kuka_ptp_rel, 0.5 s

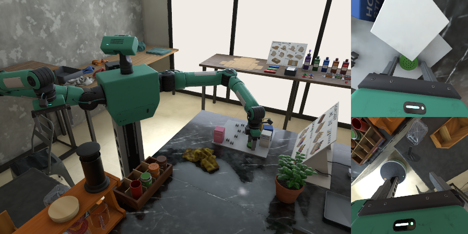R joints 6 114 22 116 -56 102 -147, 384 -428 356, 0 0 -100, 0 -100 0, 110. L joints 91 70 -102 88 -89 78 -102, 582 522 22, 0 -1 -100, 87 -50 1, 65. Torso joints 668. Base. Camera 1383 -400 863, -77 41 -49, 49 87 -3

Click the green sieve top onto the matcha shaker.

L: PTP_REL {A1 -0.08, A2 -0.08, A3 0.01, A4 -0.14, A5 0.10, A6 0.10, A7 -0.09}
L: GRIP(40.8)
